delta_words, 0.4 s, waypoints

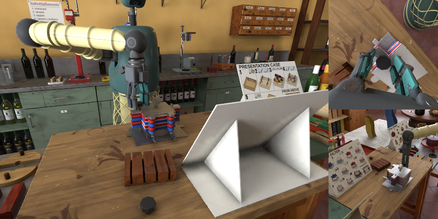R -105 242 704, -1 100 0, 68 0 74, 50. Base. Camera 388, 0 36 93, 100 0 0

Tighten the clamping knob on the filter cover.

R right 0 cw 24 close 26 B500500500
